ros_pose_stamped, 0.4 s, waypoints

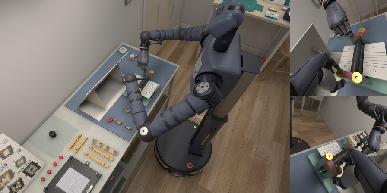R 440 -141 147, 0 0 -100, -18 98 0, 18, tips 15 24 124, 15 70 125, 6 43 74, -10 40 66, -22 39 60. L 490 39 147, 0 0 -100, -43 90 0, 17, tips 15 -25 124, 15 -70 125, 7 -43 74, -10 -40 66, -21 -39 59. Base. Camera 234 812 1194, 12 -56 -82, -97 -25 4
right_pose: {position: {x: 0.4403, y: -0.1409, z: 0.1467}, orientation: {x: -0.090, y: 0.996, z: -0.002, w: 0.001}}
right_gripper: {position: 0.0177}
right_thumb: {thumb_x: 0.0150, thumb_y: 0.0238, thumb_z: 0.1244}
right_index: {index_x: 0.0152, index_y: 0.0697, index_z: 0.1252}
right_middle: {middle_x: 0.0064, middle_y: 0.0433, middle_z: 0.0742}
right_ring: {ring_x: -0.0097, ring_y: 0.0401, ring_z: 0.0662}
right_little: {little_x: -0.0215, little_y: 0.0394, little_z: 0.0595}
left_pose: {position: {x: 0.4895, y: 0.0393, z: 0.1466}, orientation: {x: -0.219, y: 0.976, z: 0.001, w: 0.000}}
left_gripper: {position: 0.0170}
left_thumb: {thumb_x: 0.0149, thumb_y: -0.0245, thumb_z: 0.1241}
left_index: {index_x: 0.0150, index_y: -0.0696, index_z: 0.1255}
left_middle: {middle_x: 0.0066, middle_y: -0.0434, middle_z: 0.0737}
left_ring: {ring_x: -0.0097, ring_y: -0.0404, ring_z: 0.0659}
left_little: {little_x: -0.0209, little_y: -0.0395, little_z: 0.0591}
base: {forward: 0.0000, left: 0.0000, turn_left: 0.000}

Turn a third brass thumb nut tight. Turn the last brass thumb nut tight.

right_pose: {position: {x: 0.4593, y: -0.1422, z: 0.1487}, orientation: {x: -0.083, y: 0.997, z: 0.000, w: -0.002}}
right_gripper: {position: 0.0171}
right_thumb: {thumb_x: 0.0153, thumb_y: 0.0237, thumb_z: 0.1240}
right_index: {index_x: 0.0149, index_y: 0.0700, index_z: 0.1250}
right_middle: {middle_x: 0.0063, middle_y: 0.0433, middle_z: 0.0743}
right_ring: {ring_x: -0.0098, ring_y: 0.0400, ring_z: 0.0660}
right_little: {little_x: -0.0215, little_y: 0.0394, little_z: 0.0592}
left_pose: {position: {x: 0.4721, y: 0.0348, z: 0.1486}, orientation: {x: -0.219, y: 0.976, z: 0.003, w: 0.002}}
left_gripper: {position: 0.0166}
left_thumb: {thumb_x: 0.0156, thumb_y: -0.0247, thumb_z: 0.1240}
left_index: {index_x: 0.0157, index_y: -0.0685, index_z: 0.1248}
left_middle: {middle_x: 0.0065, middle_y: -0.0434, middle_z: 0.0734}
left_ring: {ring_x: -0.0097, ring_y: -0.0404, ring_z: 0.0661}
left_little: {little_x: -0.0207, little_y: -0.0395, little_z: 0.0591}
base: {forward: 0.0000, left: 0.0000, turn_left: -0.001}
